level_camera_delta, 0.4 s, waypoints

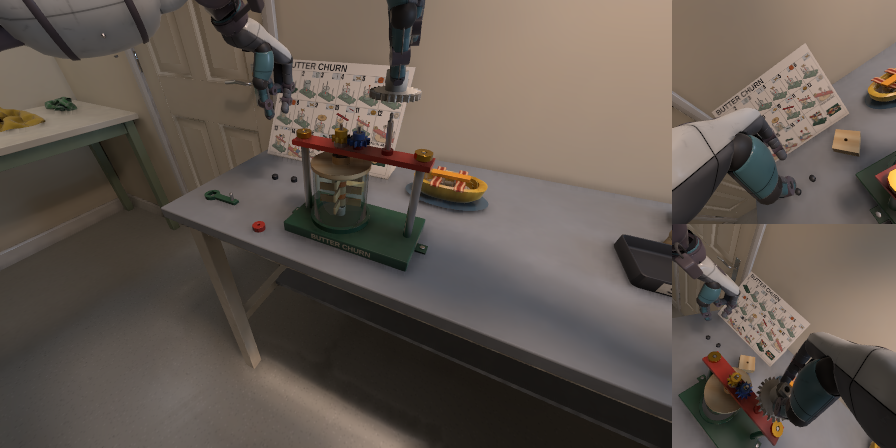R 89 56 444, 1 100 0, 17 0 99, 12, tips 22 35 153, 23 79 155, 9 56 78. L -134 164 653, 0 100 0, -46 0 -89, 17, tips 21 -32 153, 23 -84 155, 9 -54 93. Base. Camera 372, 0 61 79, 100 0 0

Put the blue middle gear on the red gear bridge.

R498512502501500500488t502518495i502482495m500500500 L452552550500498500499t500500500i500500500m500500500 B500500500
